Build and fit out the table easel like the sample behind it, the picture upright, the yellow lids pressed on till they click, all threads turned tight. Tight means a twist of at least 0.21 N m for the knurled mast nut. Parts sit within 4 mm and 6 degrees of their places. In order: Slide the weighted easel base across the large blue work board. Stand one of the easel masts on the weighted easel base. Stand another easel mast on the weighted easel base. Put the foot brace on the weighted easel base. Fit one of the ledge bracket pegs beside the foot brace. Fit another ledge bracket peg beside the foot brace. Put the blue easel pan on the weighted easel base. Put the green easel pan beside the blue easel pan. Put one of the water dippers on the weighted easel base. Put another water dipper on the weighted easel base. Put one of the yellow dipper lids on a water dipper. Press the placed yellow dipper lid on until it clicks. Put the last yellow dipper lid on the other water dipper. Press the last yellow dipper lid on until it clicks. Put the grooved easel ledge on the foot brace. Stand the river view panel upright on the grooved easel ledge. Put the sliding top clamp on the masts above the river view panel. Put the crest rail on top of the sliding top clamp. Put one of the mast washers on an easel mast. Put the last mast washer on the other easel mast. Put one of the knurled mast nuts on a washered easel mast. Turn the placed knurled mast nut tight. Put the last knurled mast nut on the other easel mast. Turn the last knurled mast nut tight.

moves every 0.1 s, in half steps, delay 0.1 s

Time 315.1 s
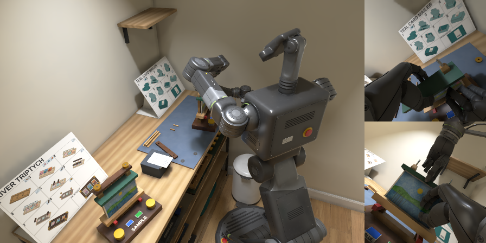C537 R534721603417556500444417500012t515533624i524560625m506560625r490540566l478539560e635715546 L523701596500600500594500466041t516480624i524425625m507425625r490457556l478458551e509631521

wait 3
Lt500489498i499506499m500505498
Lt501500500i500501500m500501500
Lt500501500i500499500m500499500
Lt500501500i500498500m500498500
Lt500501500i500497500m500498500
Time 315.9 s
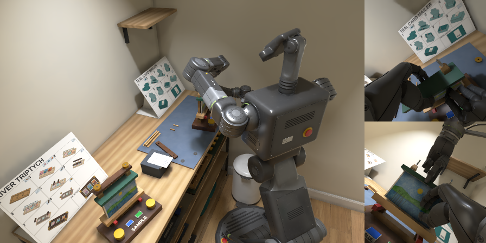C537 R534721603417556500444417500012t515533624i524560625m506560625r490540566l478539560e635715546 L523701596500600500594500466044t516483624i524423625m507423625r490457556l478458551e509631521

Lt500502500i500497500m500497500
Lt500506500i500496500m500495500r500501504l500501502
Lm500496500l501502505
Lt499503500m500498500r500503504l500501504
Lr500501505
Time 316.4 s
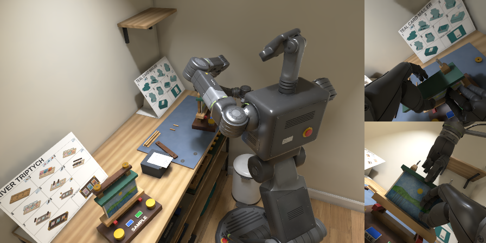C537 R534721603417556500444417500012t515533624i524560625m506560625r490540566l478539560e635715546 L523701596500600500594500466055t516488624i524419625m507418625r490458560l479460554e509631521

Lr500501505l500500502
Lr500500504
Ll500500502
Lr500500501
Lr500500501l501500502
R504496498t500497500i500502500m500503500 L499494494500502500500l501500501
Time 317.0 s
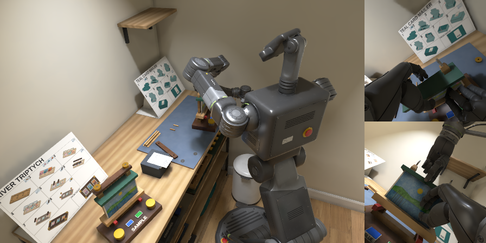C537 R534721603417556500444417500012t515533624i524560625m506560625r490540566l478539560e635715546 L523701596500600500594500466055t515488624i524418625m507418625r490460565l478460558e509631521

R525492491500504497500t500492500i500508500m500509500 L495470491500504500500
R551486487498508496500t500488500i500512500m500513500 L486444482502510501500l500501501e479460476
R580470486494516488500t500490500i500510500 L469432455505524504500
R595450489491524483500 L447436425508540506500
R601436491489530479500 L429446406509552507500
